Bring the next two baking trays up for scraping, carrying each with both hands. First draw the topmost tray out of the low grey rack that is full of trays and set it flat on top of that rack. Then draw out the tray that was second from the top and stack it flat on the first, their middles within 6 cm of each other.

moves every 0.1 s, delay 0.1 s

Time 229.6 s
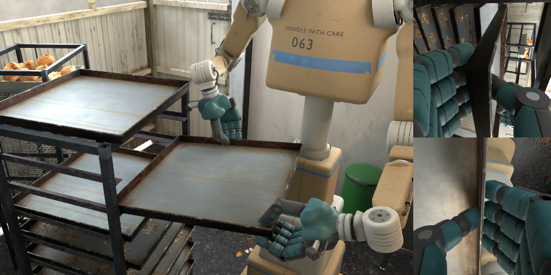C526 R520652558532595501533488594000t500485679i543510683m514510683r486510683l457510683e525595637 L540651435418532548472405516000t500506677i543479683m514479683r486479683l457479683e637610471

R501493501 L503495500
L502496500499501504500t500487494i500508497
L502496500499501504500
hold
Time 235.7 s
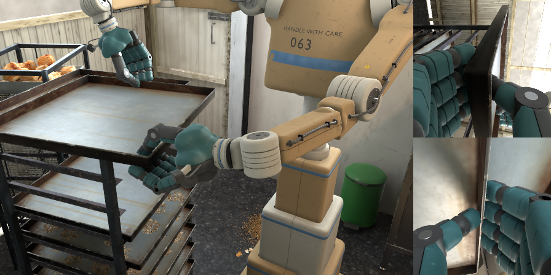C526 R442594552538592505527484595000t500485679i543509683m514509683r486510683l457509683e465531618 L468599430413523543480403512000t500503677i543480682m514480682r486480682l457480682e589574456

hold
hold
hold
R503495503
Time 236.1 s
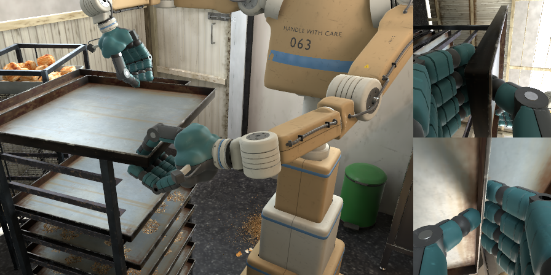C526 R442594552538592505527484595000t500485679i543509683m514509683r486510683l457509683e465531617 L468599430413522543481403511000t500503677i543480682m514480682r486480682l457480682e589574456

R504495502 L505496502500500501500
hold
hold
R503496503
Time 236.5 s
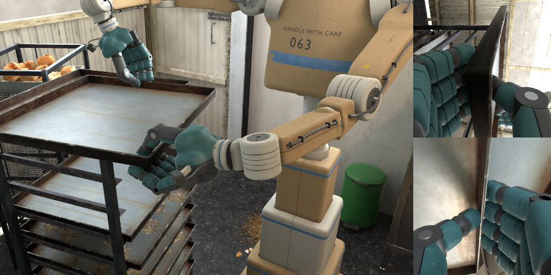C526 R442594552538592505527484595000t500485679i543509683m514509683r486510683l457509683e465531617 L468599429412522543481402511000t500503677i543480682m514480682r486480682l457480682e589574456

hold
R504495502
L505496503500500501500
hold
L504496503
hold
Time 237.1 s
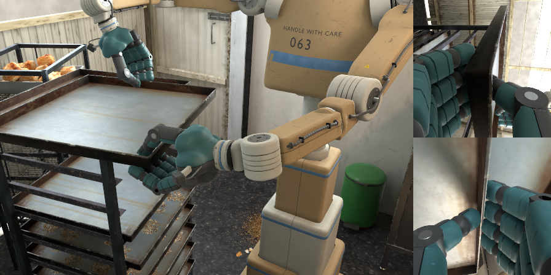C526 R442593551538592505527483595000t500485679i543510683m514510683r486510683l457509683e465531617 L468599429412522543481402511000t500503677i543480682m514480682r486480682l457480682e589574456

R503498503t500514494i500490495m500492496r500496498l500494497 L504497504499500499500t500490495i500507498m500506498r500506498l500505499
R501500504500499500500t500505498i500497498m500497498r500499499l500498499 L504499505498499497500t500497498i500502499m500502499r500502499l500502499
R499499506t500499500i500501500m500501500r500501500l500501500 L504499505498499496500t500501500i500499500m500499500r500499500l500499500
R498499506499499500500t500498500i500501500m500501500r500501500l500501500 L504500504499499496500i500499500m500499500r500499500l500499500
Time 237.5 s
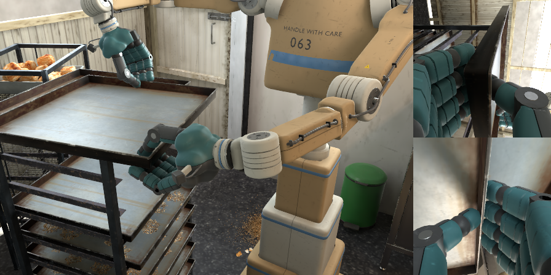C526 R442594551538592506526483595000t500485679i543510683m514510683r486510683l457510683e465532617 L468599429413524542479403512000t500503677i543480682m514480682r486480682l457480682e590575456

R497499506500499501500t500498500i500502500m500502500r500502500l500502500 L504498502499500497500t500502500i500498500m500498500r500498500l500498500
R491497507501500503500t500498500i500502500m500502500r500502500l500502500 L504497502499500497500t500503500i500498500m500498500r500498500l500498500
R484496509502500504500t500494500i500507500m500507500r500507500l500507500 Lt500509501i500494500m500494500r500494500l500494500
R478495513502500506500t500487500i500513500m500513500r500513500l500513500 L503497502500500499500t500523502i500488500m500488500r500488500l500488500
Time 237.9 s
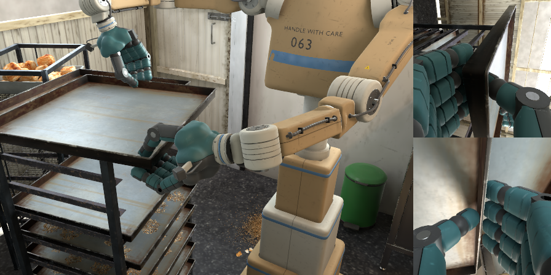C526 R439593553536593506526484595004t500482680i543512683m514512683r486512683l457512683e465532617 L469599430414530542473405513002t500505677i543477683m514477683r486477683l457477683e590575457

R473495515502500508500t500485500i500512500m500512500r500512500l500512500 Lt500526503i500483501m500483501r500483501l500483501
R468496518503500509500t500491500i500509500m500509500r500509500l500509500 L504496501t500527503i500482501m500482501r500482501l500482501
R465497519504500510500t500497500 L505496501t500521501i500489500m500489500r500489500l500489500
R464497519504500511500 Lt500515501i500496500m500496500r500496500l500496500
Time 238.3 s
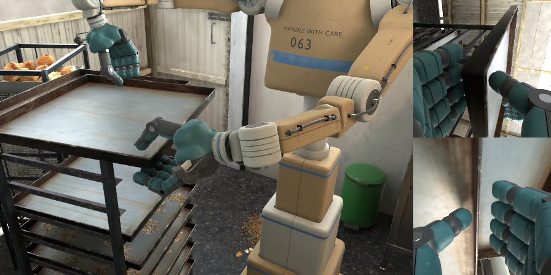C526 R426592559527596509527483595028t500471680i543524683m514524683r486524683l457524683e464533615 L469599430414531542472405513039t500527680i543462684m514462684r486462684l457462684e589575457

R465497518503500510500 L504496502i500501500m500501500r500501500l500501500
R468498517503500510500 Li500503500m500503500r500503500l500503500
R472498515503500509500 L504496502i500504500m500504500r500504500l500504500
R478498512503500507500t500501500 L504496502
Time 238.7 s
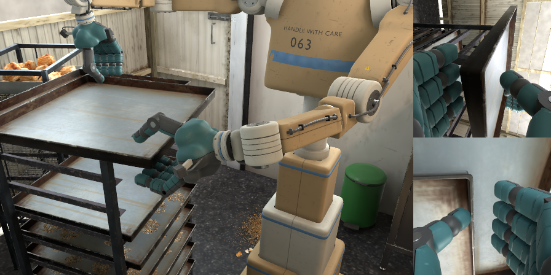C526 R409592566514598514530483594031t500470680i543526683m514526683r486526683l457526683e463536612 L469599430414531541472405513055t500540680i543458683m514458683r486458683l457458683e590576457

R485498510502500506500 L504496502
R490498513t500502500 L507496501
R491498519501500503500 L513496500
R491498525502500502500t500503500 L523497497
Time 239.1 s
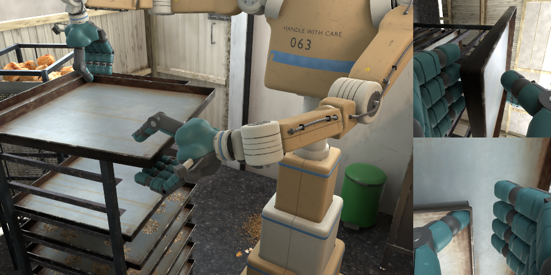C526 R400592570507599516531483594032t500468681i543526683m514526683r486526683l457526683e462537611 L470598429414531541472405513054t500541680i543461684m514461684r486461684l457461684e591576457

R489498531t500504499 L530497494500500500500
R486498533501500502500t500505499 L533498492
R485498536502500502500t500506499 L533499493
R485498536 L533500497499501498500
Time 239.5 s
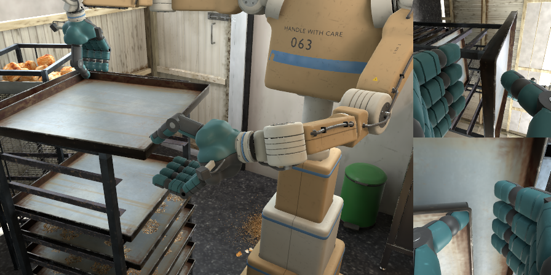C526 R394592580505598517530482594033t500468681i543526683m514526683r486526683l457526683e463535612 L481598426414531541472405513054t500541680i543461684m514461684r486461684l457461684e598584457

R485497535502501502500t500506499 L534500502498501495500
R487497534t500506499 L534500505497500494500
R488497533502500501500t500506499 L533501506497500495500
R490497529t500506499 L531501505498501495500
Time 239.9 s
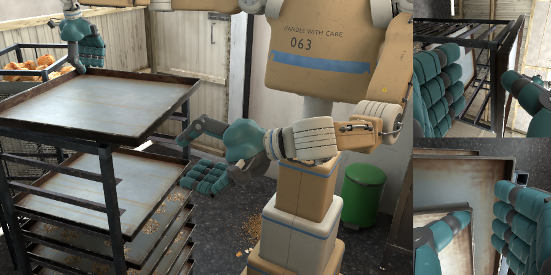C526 R386592594504598518530481593031t500470681i543526683m514526683r486526683l457526683e462534611 L495599426416538540466407516054t500541680i543461684m514461684r486461684l457461684e607592458

R492498524502500502500 L528501504498501495500
R494498518 L524501503498501496500
R497498514 L521500503499501496500
L513499503
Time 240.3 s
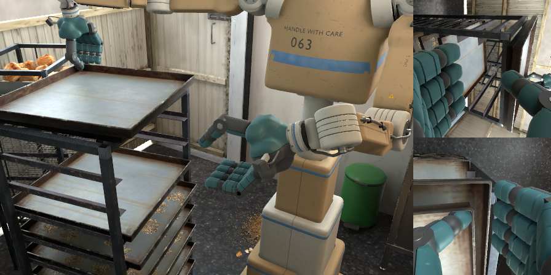C526 R381592605504598520530480593029t500471681i543526683m514526683r486526683l457526683e461535607 L507600427419545538459411520054t500541680i543461684m514461684r486461684l457461684e614597460

R503498504
hold
Rt500503498 L501498500
R505497500
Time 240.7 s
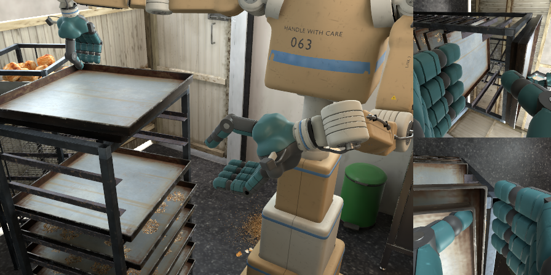C526 R380592607503598520530479593028t500473680i543526683m514526683r486526683l457526683e460535606 L510600428421547538457412520054t500541680i543461684m514461684r486461684l457461684e616597460

Rt500501499
Rt500499499
R505498501t500498500
Rt500497501
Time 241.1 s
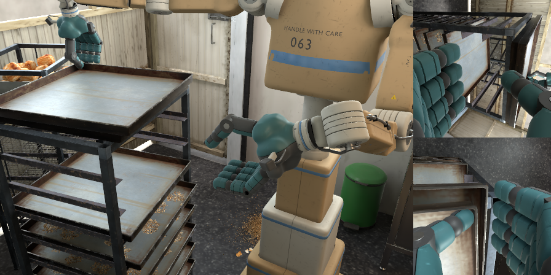C526 R380592606503598521530479593026t500474679i543526683m514526683r486526683l457526683e461535606 L510600428421547539458412520054t500541680i543461684m514461684r486461684l457461684e616597459

R505498500500500500500t500493501i500503500m500503500r500503500l500503500
R507497496t500488501i500509500m500509500r500509500l500509500
R509494493498500499500t500485501i500513500m500513500r500513500l500513500
R510485493495500499500
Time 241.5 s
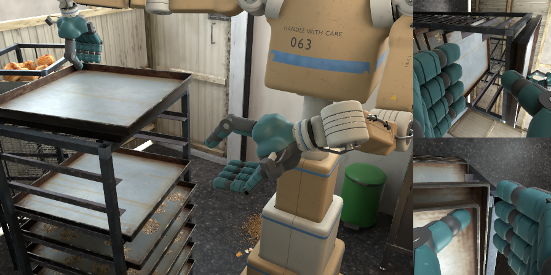C526 R380591605504598521530479593038t500468680i543531683m514531683r486531683l457531683e460535606 L510600428421547539458412520054t500541680i543461684m514461684r486461684l457461684e616597459

R510476494491500500500
R510470495487500500500t500495500
R510467494485501500500
R509465487485501500500
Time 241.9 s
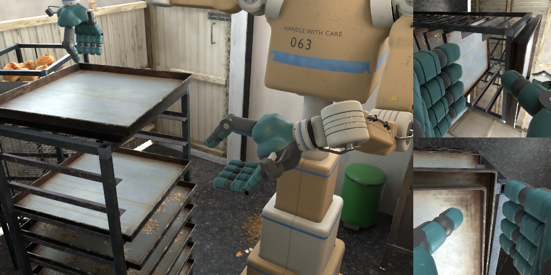C526 R382581601505600506530493595055t500458680i543540683m514540683r486540683l457540683e462529609 L510600428421547539458412520054t500541680i543461684m514461684r486461684l457461684e616597459

R508465479485501500500
R507465472486501500500
R508467470488501500500
R508467468488501500500
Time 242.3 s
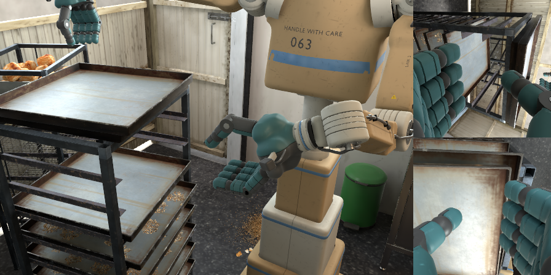C526 R383566591504599484531514594057t500457680i543540683m514540683r486540683l457540683e461522608 L510600428421547539458412520054t500541680i543461684m514461684r486461684l457461684e616597459

R508469470488501500500
R508475475490501500500
R507482482493501500500
R506491491496501500500
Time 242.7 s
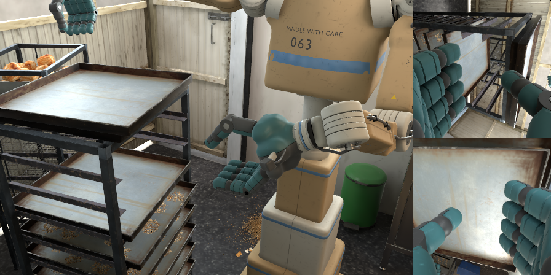C526 R384554578504595469533528590057t500457680i543540683m514540683r486540683l457540683e460519604 L510600428421547539458412520054t500541680i543461684m514461684r486461684l457461684e616597459

hold
hold
hold
hold
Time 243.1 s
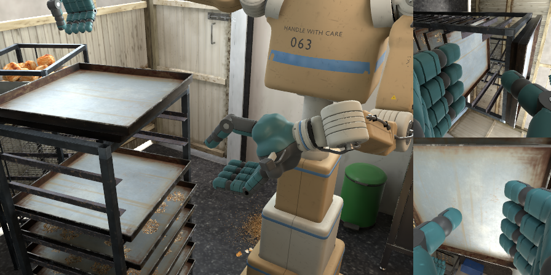C526 R384553577504594467533529590057t500457680i543540683m514540683r486540683l457540683e460518603 L510600428421547539458412520054t500541680i543461684m514461684r486461684l457461684e616597459

hold
hold
hold
R506499501
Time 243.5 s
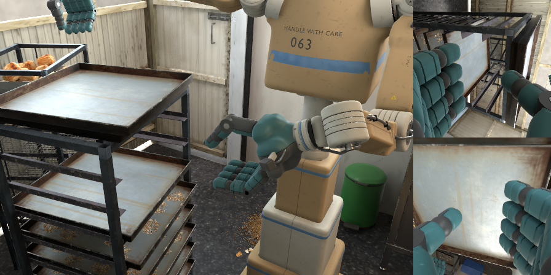C526 R384553577504594467533529590057t500457680i543540683m514540683r486540683l457540683e460518603 L510600428421547539458412520054t500541680i543461684m514461684r486461684l457461684e616597459

hold
hold
hold
hold
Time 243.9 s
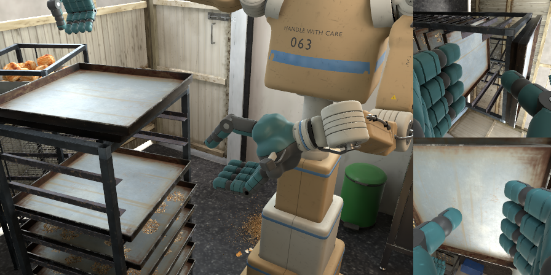C526 R384553577504594467533529590057t500457680i543540683m514540683r486540683l457540683e460518603 L510600428421547539458412520054t500541680i543461684m514461684r486461684l457461684e616597459

done
